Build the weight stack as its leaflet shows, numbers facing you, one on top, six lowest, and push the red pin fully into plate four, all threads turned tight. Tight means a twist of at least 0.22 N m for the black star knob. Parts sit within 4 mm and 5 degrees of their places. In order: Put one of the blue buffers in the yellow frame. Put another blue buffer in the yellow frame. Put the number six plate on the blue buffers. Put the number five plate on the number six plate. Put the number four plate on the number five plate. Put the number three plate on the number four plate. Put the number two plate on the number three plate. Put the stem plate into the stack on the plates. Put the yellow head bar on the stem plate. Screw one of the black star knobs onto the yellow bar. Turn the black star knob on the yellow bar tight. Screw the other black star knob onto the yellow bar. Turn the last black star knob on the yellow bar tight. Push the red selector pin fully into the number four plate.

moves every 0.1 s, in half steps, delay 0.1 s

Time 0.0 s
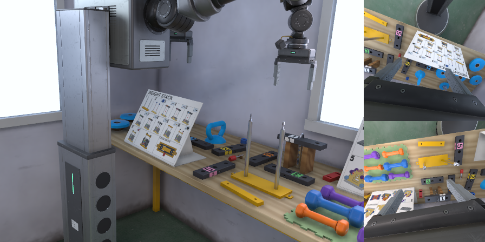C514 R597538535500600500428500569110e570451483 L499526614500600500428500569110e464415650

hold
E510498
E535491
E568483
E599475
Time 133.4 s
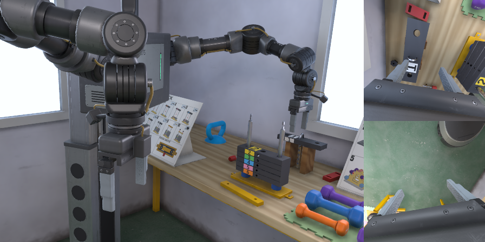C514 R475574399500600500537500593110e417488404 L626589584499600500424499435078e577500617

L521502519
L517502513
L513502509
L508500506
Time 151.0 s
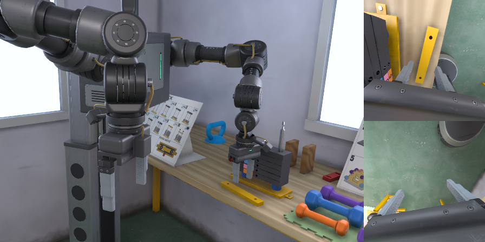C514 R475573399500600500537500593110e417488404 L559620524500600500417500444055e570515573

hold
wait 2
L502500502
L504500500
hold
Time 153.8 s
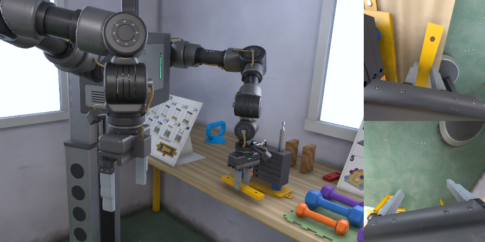C514 R475573399500600500537500593110e417488404 L559625524500600500416500445030e570519572

L500440500
L500456500
L500476500
L500488500500498500500
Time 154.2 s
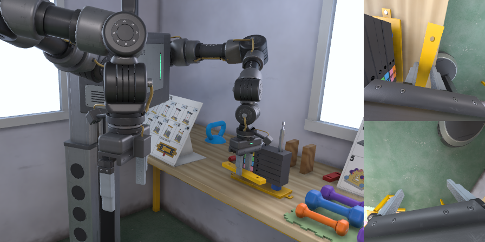C514 R475573399500600500537500593110e417488404 L559613524500600500416500445030e570509574

hold
hold
hold
L502488502
L506476506
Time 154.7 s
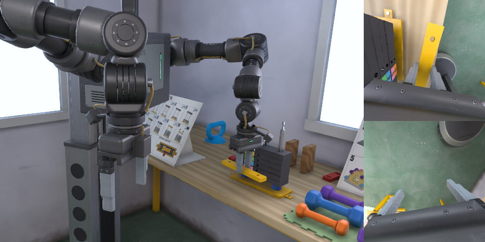C514 R475573399500600500537500593110e417488404 L559611524500600500417500444030e570508574

L511454511500498500500e501458516
L513434515500496500500
L517414519500496500500
L521404521500496502500
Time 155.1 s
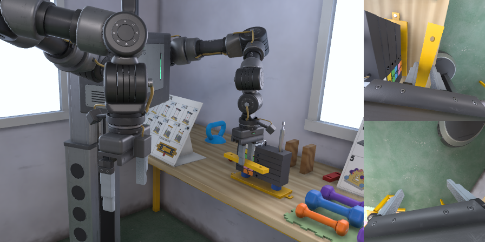C514 R475573399500600500537500593110e417488404 L561603526500600500418500443030e571501577

L521400521500496502500
L521404523502494500500
L521404521
L521408521500496500500
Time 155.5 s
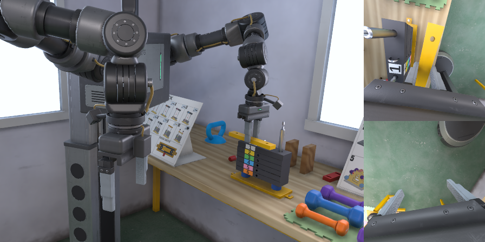C514 R475573399500600500537500593110e417488404 L565583530500600500420500441030e570487586

L521418523500496500500
L526430526500494500500e486452533
L530444530e488460533
L532458532500496500500
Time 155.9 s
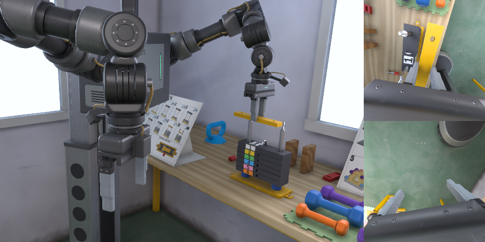C514 R475573399500600500537500593110e417488404 L570565535500600500422500438030e567476593

L532476532500496500500
L532488530
L528502526502498500500
L523512523
